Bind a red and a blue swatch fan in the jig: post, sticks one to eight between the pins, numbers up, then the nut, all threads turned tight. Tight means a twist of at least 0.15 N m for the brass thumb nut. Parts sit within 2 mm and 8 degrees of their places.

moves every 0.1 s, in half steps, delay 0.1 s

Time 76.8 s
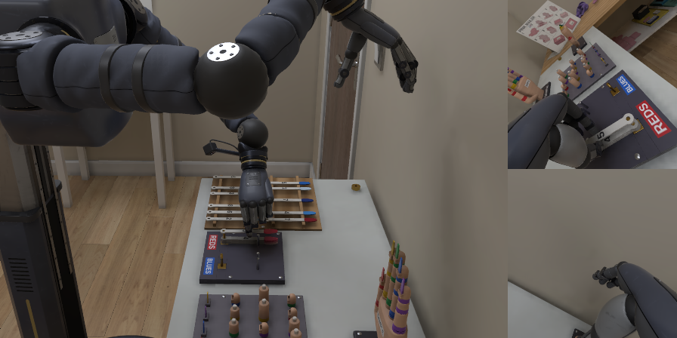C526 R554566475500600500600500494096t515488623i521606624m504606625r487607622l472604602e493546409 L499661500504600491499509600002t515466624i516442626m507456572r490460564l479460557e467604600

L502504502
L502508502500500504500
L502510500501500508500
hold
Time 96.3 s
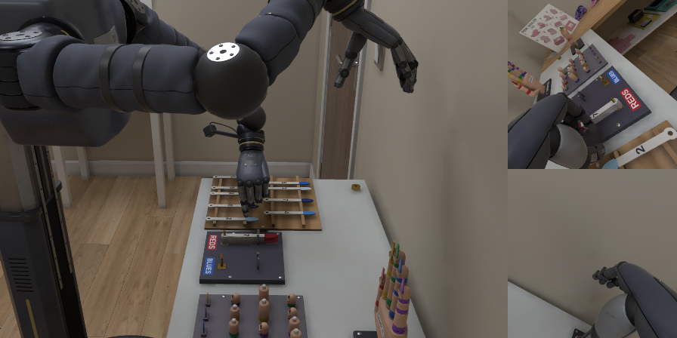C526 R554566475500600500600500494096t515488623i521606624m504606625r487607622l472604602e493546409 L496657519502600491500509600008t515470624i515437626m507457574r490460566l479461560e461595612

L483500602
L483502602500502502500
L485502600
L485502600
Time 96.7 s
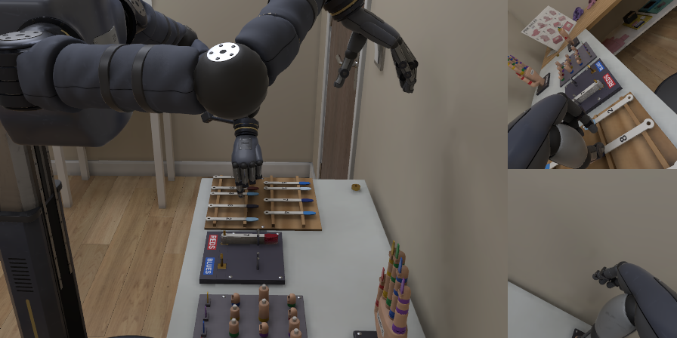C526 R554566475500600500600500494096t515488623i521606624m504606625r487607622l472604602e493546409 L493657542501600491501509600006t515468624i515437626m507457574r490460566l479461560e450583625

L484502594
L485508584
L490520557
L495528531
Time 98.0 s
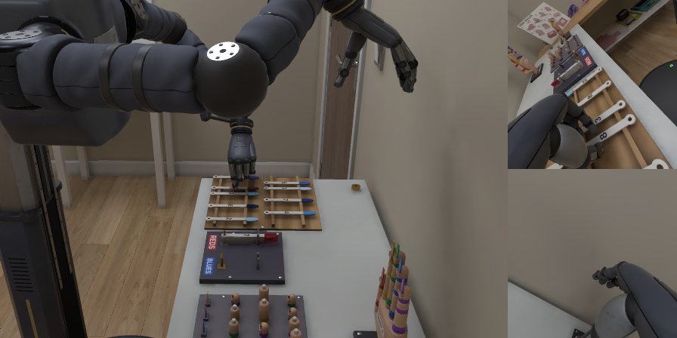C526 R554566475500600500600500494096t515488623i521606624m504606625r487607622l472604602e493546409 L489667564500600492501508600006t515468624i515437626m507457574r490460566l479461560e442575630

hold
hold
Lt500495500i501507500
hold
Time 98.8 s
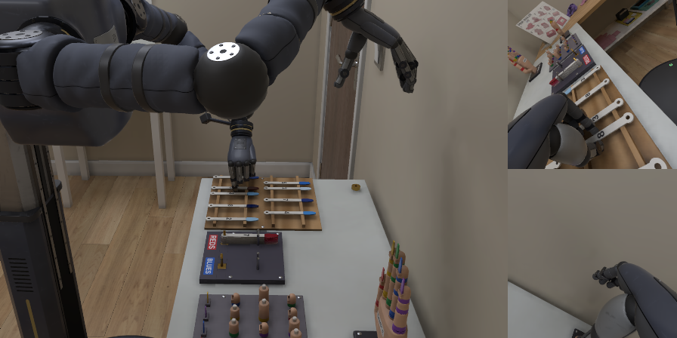C526 R554566475500600500600500494096t515488623i521606624m504606625r487607622l472604602e493546409 L489668564500600492501508600001t515466625i516442627m507457574r490460566l479461560e442575630

L500496500m500500498
L500488500
L500468498
L500444498
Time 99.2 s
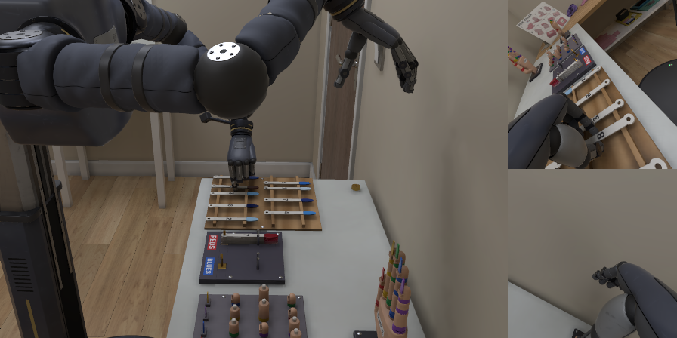C526 R554566475500600500600500494096t515488623i521606624m504606625r487607622l472604602e493546409 L489667564500600492501508600002t515467624i516443626m507457572r490459564l479461558e441575630

L504438479
L508452445500500498500
L513470418
L516488406
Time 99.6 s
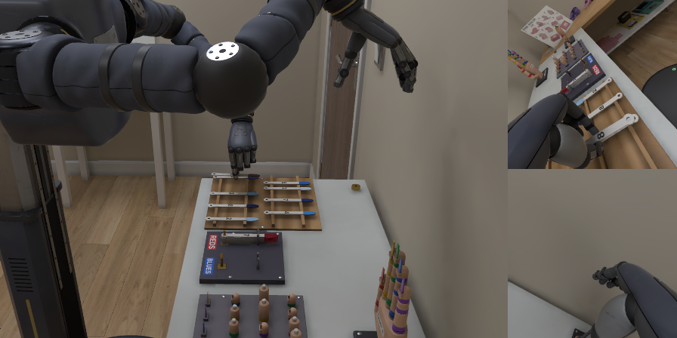C526 R554566475500600500600500494096t515488623i521606624m504606625r487607622l472604602e493546409 L490655558501600492501508600002t515467624i516443626m507457572r490459564l479461558e441571631

L516498402
L516500402498500498500
L514500402e554550458
L514500402500500498500e555550452
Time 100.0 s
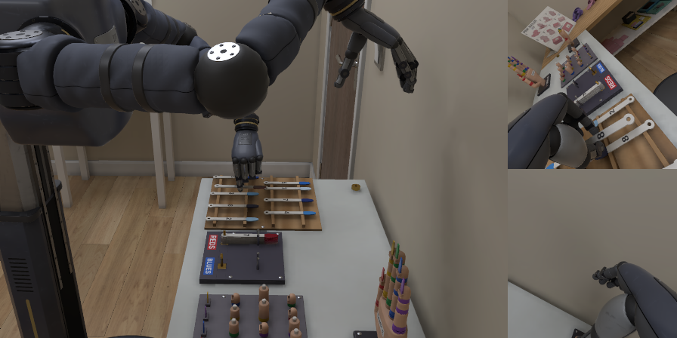C526 R554566475500600500600500494096t515488623i521606624m504606625r487607622l472604602e493546409 L494654537501600491501509600002t515467624i516443626m507457572r490459564l479461558e451582624

L516498402
L516500402
L514502408500500498500
L513506414
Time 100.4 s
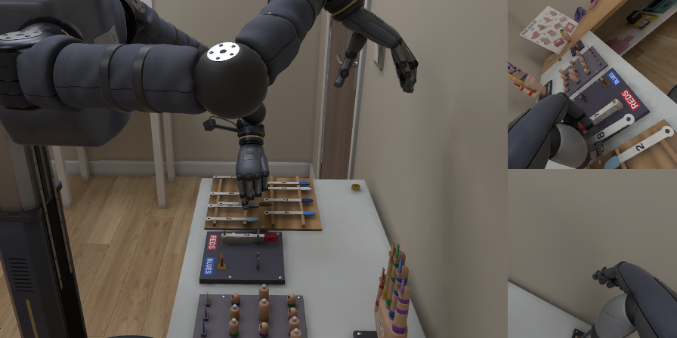C526 R554566475500600500600500494096t515488623i521606624m504606625r487607622l472604602e493546409 L497654515502600491501509600002t515467624i516443626m507457572r490459564l479461558e463594612

L509516435
L506528465500500498500
L502526486
hold
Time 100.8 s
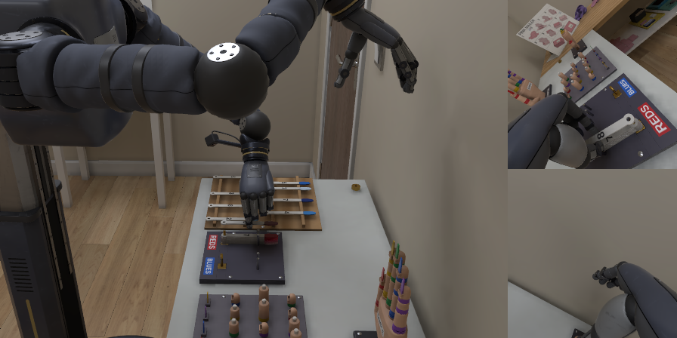C526 R554566475500600500600500494096t515488623i521606624m504606625r487607622l472604602e493546409 L499658501503600492501508600002t515467624i516443626m507457572r490459564l479461558e469601601

hold
hold
hold
L498502500500496500500
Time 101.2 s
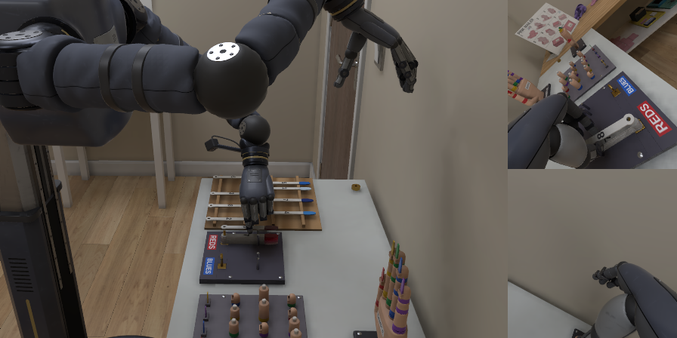C526 R554566475500600500600500494096t515488623i521606624m504606625r487607622l472604602e493546409 L499659501503600491502509600002t515467624i516443626m507457572r490459564l479461558e469602600

L498502498500492500500
L500504498
L500504500500498500500
L500506500
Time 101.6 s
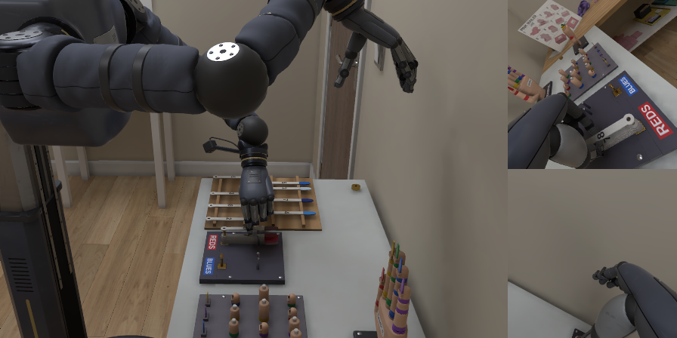C526 R554566475500600500600500494096t515488623i521606624m504606625r487607622l472604602e493546409 L499660500504600492498509600002t515467624i516443626m507457572r490459564l479461558e468603600

L500506500
L498504498
L500502496
L502500498
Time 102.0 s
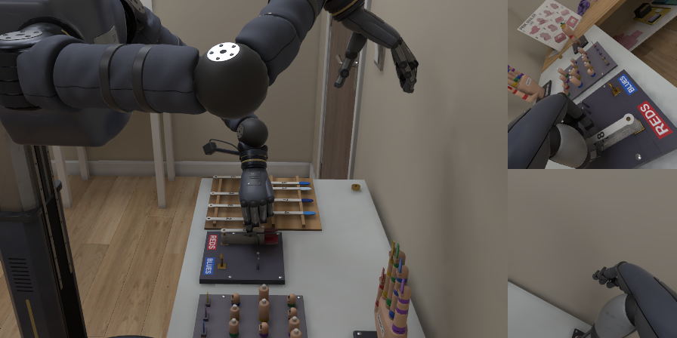C526 R554566475500600500600500494096t515488623i521606624m504606625r487607622l472604602e493546409 L499661500504600492498509600002t515467624i516443626m507457572r490459564l479461558e468603600

L502500504
L501500506
L498502504
L496502500
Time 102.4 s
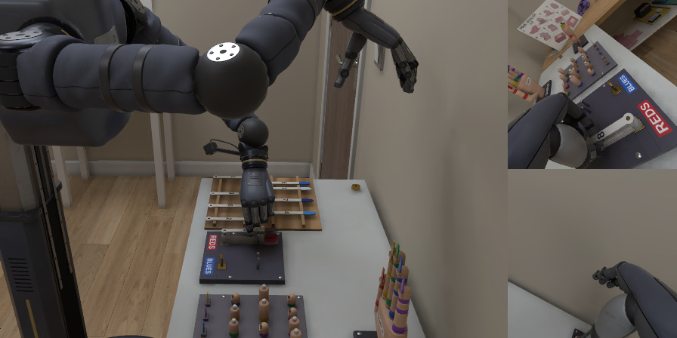C526 R554566475500600500600500494096t515488623i521606624m504606625r487607622l472604602e493546409 L499661501504600492498508600002t515467624i516443626m507457572r490459564l479461558e468603600

L496502496
hold
L502502498
hold
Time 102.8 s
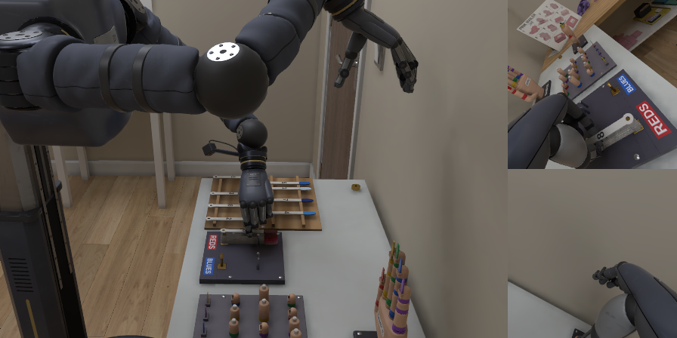C526 R554566475500600500600500494096t515488623i521606624m504606625r487607622l472604602e493546409 L499661500504600492498508600002t515467624i516443626m507457572r490459564l479461558e467604600

L500504500
L500506502
L502506500
L502504500
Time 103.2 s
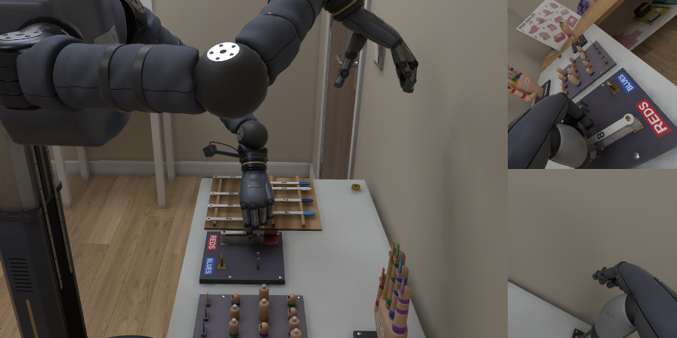C526 R554566475500600500600500494096t515488623i521606624m504606625r487607622l472604602e493546409 L499663500504600492498509600002t515467624i516443626m507457572r490459564l479461558e467604600

hold
hold
L500502500500500498500
L500504500
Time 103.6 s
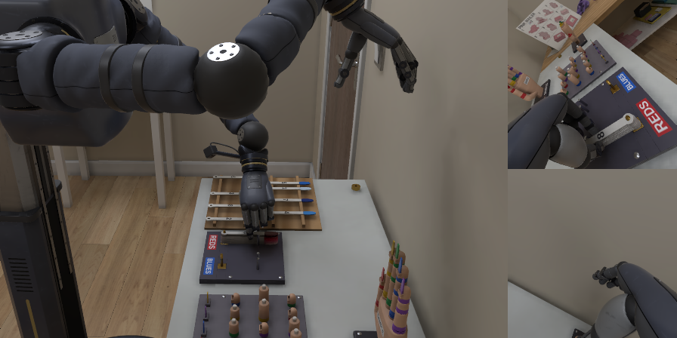C526 R554566475500600500600500494096t515488623i521606624m504606625r487607622l472604602e493546409 L499663500504600492498509600002t515467624i516443626m507457572r490459564l479461558e467604599

L498504500
L498502500
L496500500
hold
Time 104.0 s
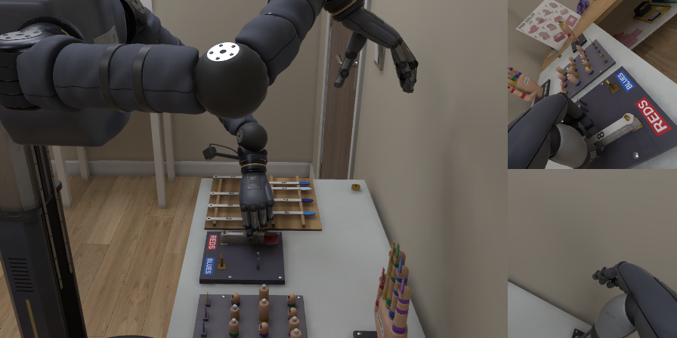C526 R554566475500600500600500494096t515488623i521606624m504606625r487607622l472604602e493546409 L499664500504600491498509600002t515467624i516443625m507457572r490459564l479461558e467604599

L500500500500500504500
L502500500499500506500t501497500i500502500r500500499
Lt500499500i500501500
Lt500501500i500499500r500500501
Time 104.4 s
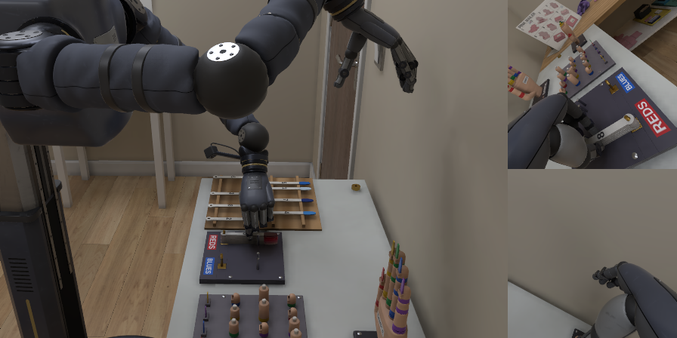C526 R554566475500600500600500494096t515488623i521606624m504606625r487607622l472604602e493546409 L499664500502600491498509600002t515467625i516442626m507457572r490459564l479461558e467604599

Lt500503500i500498500r500500501
Lt500504500i500497500
Lt500504500i499496500
Lt500502500i499495500m500500501l500500501
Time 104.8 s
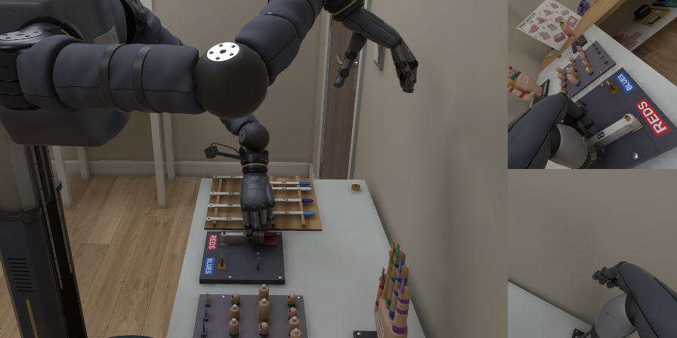C526 R554566475500600500600500494096t515488623i521606624m504606625r487607622l472604602e493546409 L499664500502600491498509600006t514470625i516440626m507457572r490459565l479461558e467604599

Lm500500502r500500501
Lt501499500l500500501
Ll500500501
L500498500
L500488500
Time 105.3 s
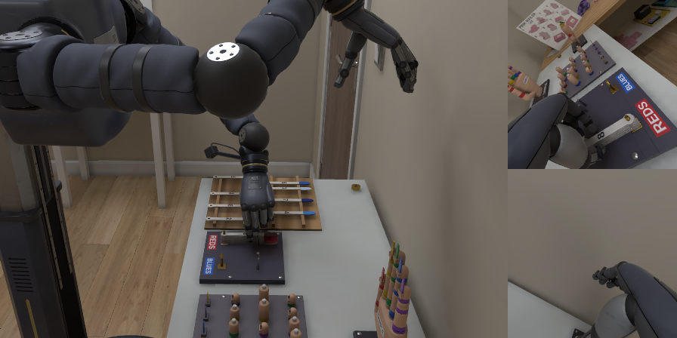C526 R554566475500600500600500494096t515488623i521606624m504606625r487607622l472604602e493546409 L499664500502600491498509600009t515470625i515436626m507457574r490459565l479461559e467604599

L503478506
L513474529
L524476556
L531482579500502502500
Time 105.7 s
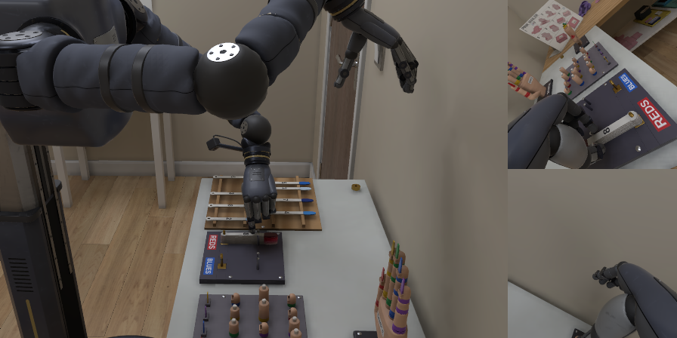C526 R554566475500600500600500494096t515488623i521606624m504606625r487607622l472604602e493546409 L501659504502600491497509600009t515470625i515436626m507457574r490459565l479461559e467602602

L536490593t500498500i500502500
L541496598
L541500598
L541500596500502500500
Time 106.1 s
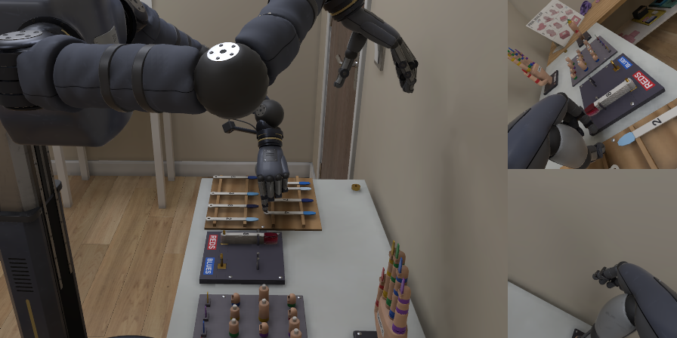C526 R554566475500600500600500494096t515488623i521606624m504606625r487607622l472604602e493546409 L509657525501600491498509600006t515469625i515438626m507457574r490459565l479461559e464593612

L541500596
L541502598502502502500
L539504596502502502500e497480512
L538508590500502500500
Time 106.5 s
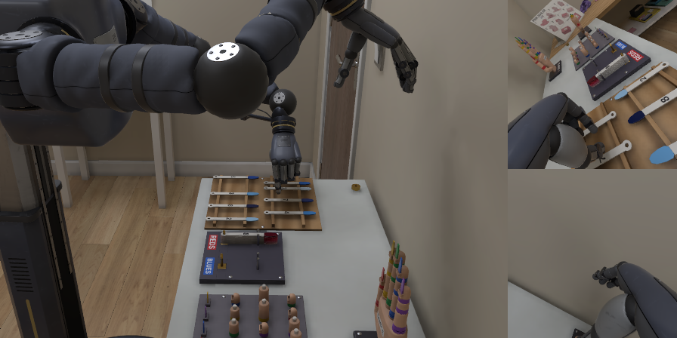C526 R554566475500600500600500494096t515488623i521606624m504606625r487607622l472604602e493546409 L518657547500600491500509600006t515468625i515438626m507457574r490459565l479461559e460589617

L533512581500502500500
L523518560
L516520536
L508514517
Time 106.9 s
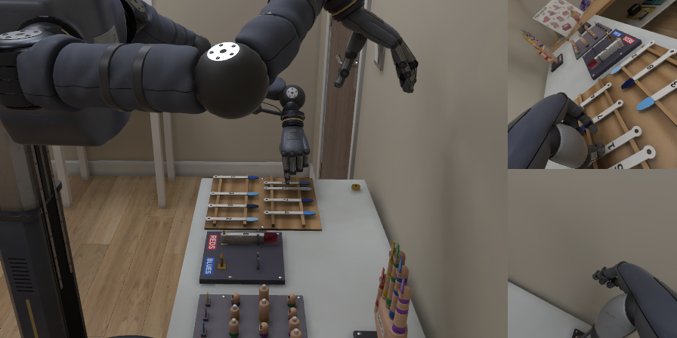C526 R554566475500600500600500494096t515488623i521606624m504606625r487607622l472604602e493546409 L525660562500600491501509600006t515468625i515438626m507457574r490459565l479461559e460587618

hold
hold
hold
L500518498
L500534498
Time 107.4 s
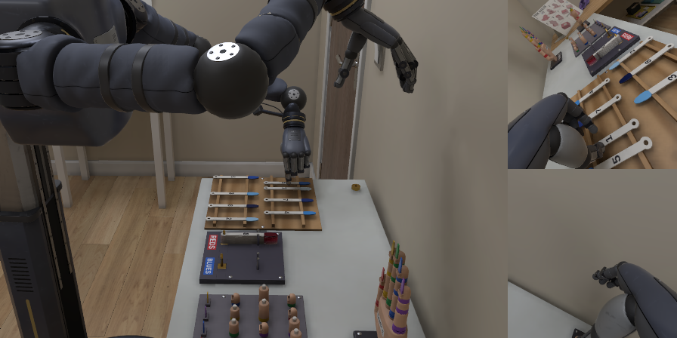C526 R554566475500600500600500494096t515488623i521606624m504606625r487607622l472604602e493546409 L525661564500600491501509600006t515468625i515438626m507457574r490459565l479461559e460588617

L500532498
L500522498
L500510500502502500500
L500502500
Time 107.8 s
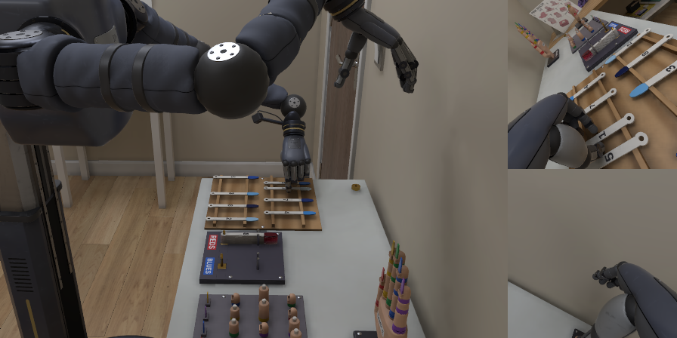C526 R554566475500600500600500494096t515488623i521606624m504606625r487607622l472604602e493546409 L525668563500600491501509600006t515468625i515438626m507457574r490459565l479461559e461591615

L500500500500500500500
Lt500495500i501506500
Li501507500
Lt500494500i501507500
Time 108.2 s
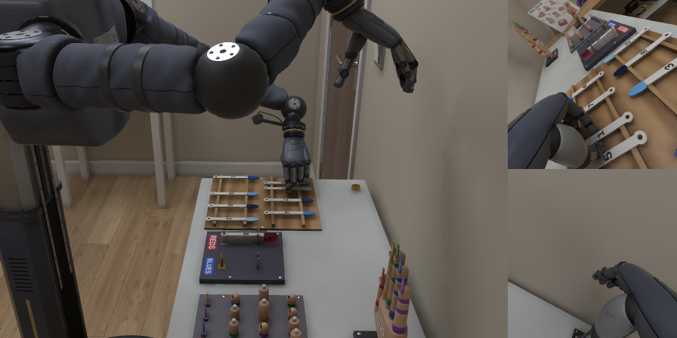C526 R554566475500600500600500494096t515488623i521606624m504606625r487607622l472604602e493546409 L525668563500600492501508600005t515468625i515439626m507457574r490459565l479461559e461591614

Lt500497499i501504499
L500498500m499500499r500500499l500500499
L500490500
L500478500m500500498r500500498l500500498
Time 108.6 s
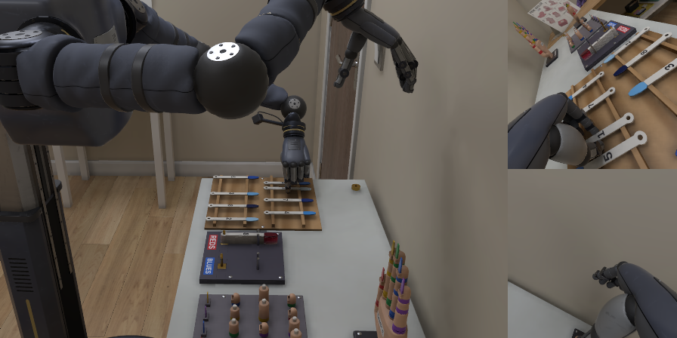C526 R554566475500600500600500494096t515488623i521606624m504606625r487607622l472604602e493546409 L525668563500600492501508600001t515466625i516442626m507457574r490459565l479461559e461591614

L500456498i500503499
L497438490e496466523
L488442461
L476460430
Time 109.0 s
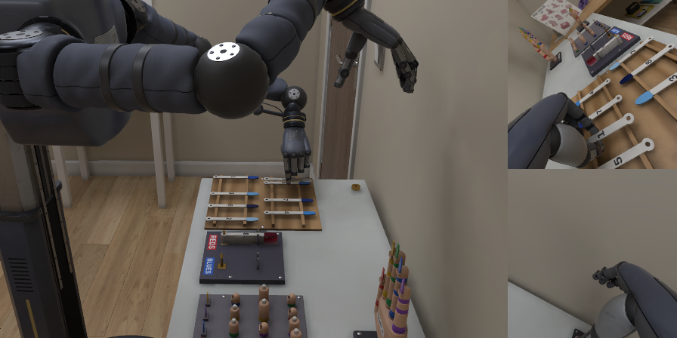C526 R554566475500600500600500494096t515488623i521606624m504606625r487607622l472604602e493546409 L525659562500600492501508600001t515466625i516442626m506457572r491459564l478461557e460587618

L470482411500500498500
L472496405
L469500403
L469500401
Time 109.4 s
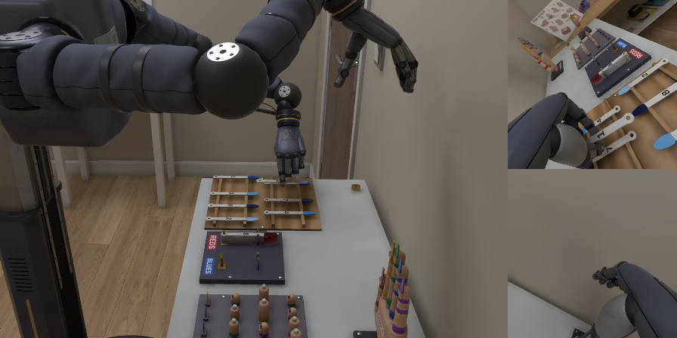C526 R554566475500600500600500494096t515488623i521606624m504606625r487607622l472604602e493546409 L520654545501600492501508600001t515466625i516442626m507457572r491459563l478461557e461587617

L469500401
L469500403500500498500e529520467
L469500403
L471498403
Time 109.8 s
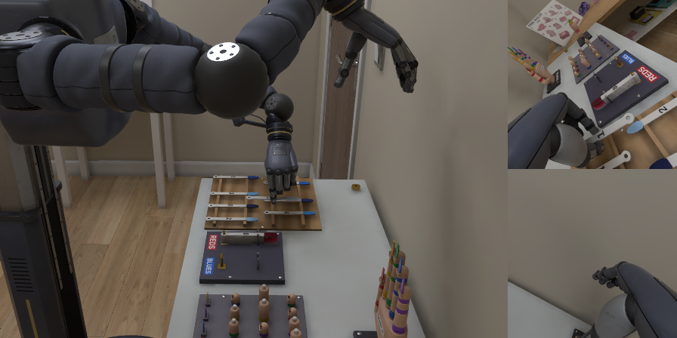C526 R554566475500600500600500494096t515488623i521606624m504606625r487607622l472604602e493546409 L513654523501600492501508600001t515466625i516442626m507457572r491459563l478461557e467592611

L469500403
L469500403498500498500
L469500403
L470500405500500498500
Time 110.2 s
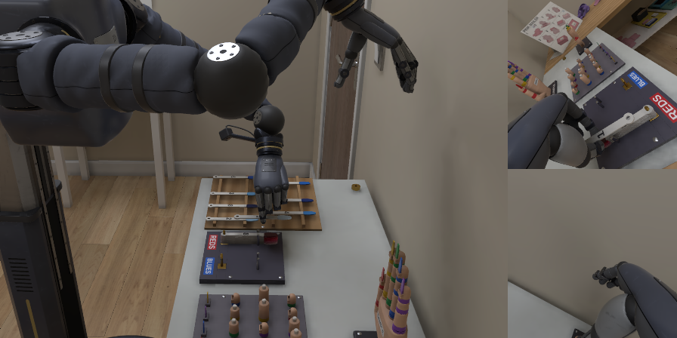C526 R554566475500600500600500494096t515488623i521606624m504606625r487607622l472604602e493546409 L506654501502600492501508600001t515466625i516442626m507457572r491459563l478461557e473599599

L470504411
L475510422
L484522449
L491530477
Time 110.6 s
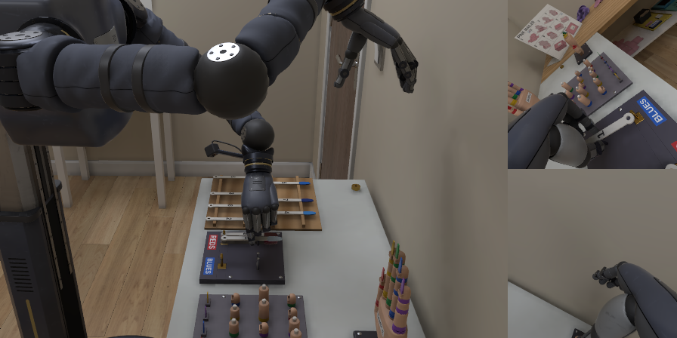C526 R554566475500600500600500494096t515488623i521606624m504606625r487607622l472604602e493546409 L500655481503600492502508600001t515466625i516442626m507457572r491459563l478461557e477606585

L497520494
hold
hold
L500500500
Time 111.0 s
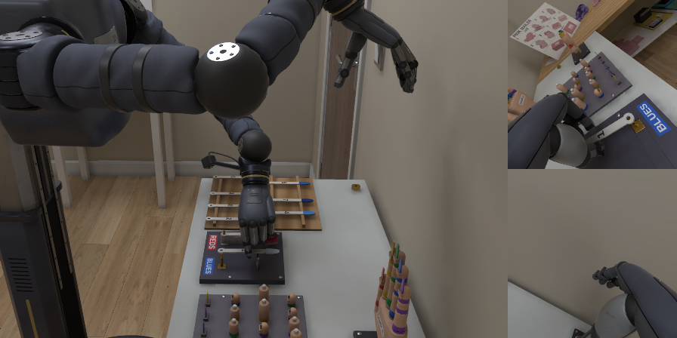C526 R554566475500600500600500494096t515488623i521606624m504606625r487607622l472604602e493546409 L499659478503600492502508600001t515466625i516442626m507457572r491459563l478461557e477608582

hold
L500502500500496498500
L500502498500494498500
L498502498
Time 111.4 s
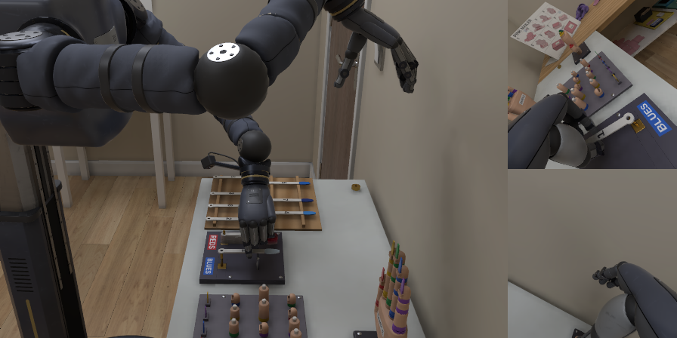C526 R554566475500600500600500494096t515488623i521606624m504606625r487607622l472604602e493546409 L499660478504600492500508600001t515466625i516442626m507457572r491459563l478461557e476609582

L498504500500498500500
L500506500
L500506500
L500502498
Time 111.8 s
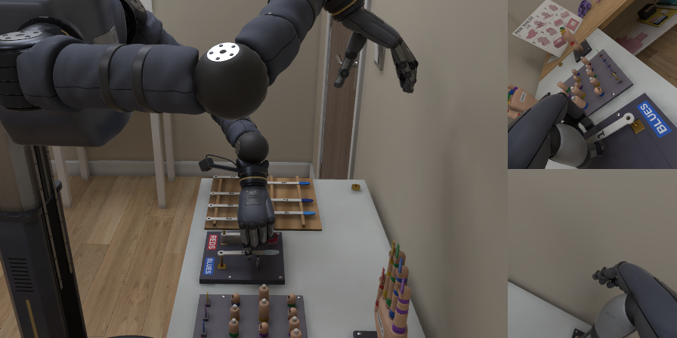C526 R554566475500600500600500494096t515488623i521606624m504606625r487607622l472604602e493546409 L499661478504600492498508600001t515466625i516442626m507457572r491459563l478461557e475609582

L500502498
L502502500
L502500502
L500500504
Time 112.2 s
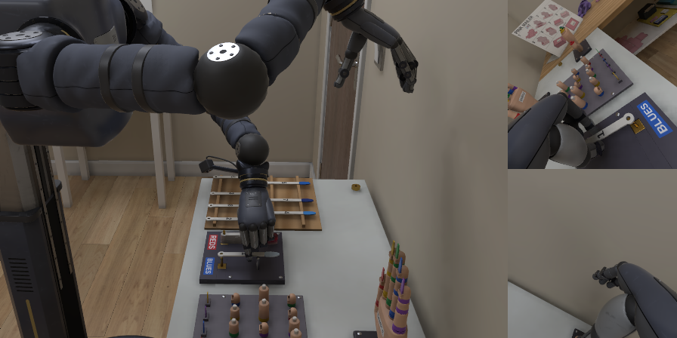C526 R554566475500600500600500494096t515488623i521606624m504606625r487607622l472604602e493546409 L499661478504600492498508600001t515466625i516442626m507457572r491459563l478461557e475610581

L498500504
L496502500
L496502498
L498502496
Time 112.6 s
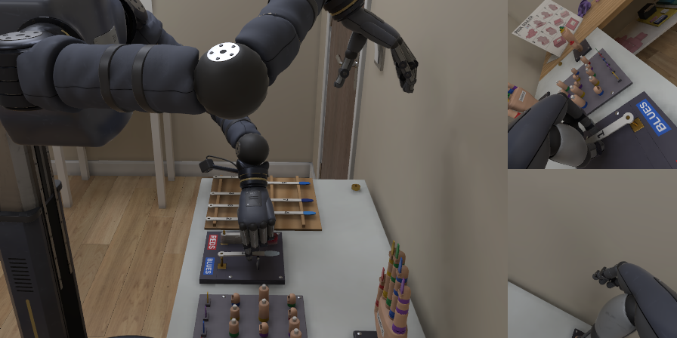C526 R554566475500600500600500494096t515488623i521606624m504606625r487607622l472604602e493546409 L499661478504600492498508600001t515466625i516442626m507457572r491459563l478461557e475610582

L502502498
L502504500
L502504502
L502506502498500504500
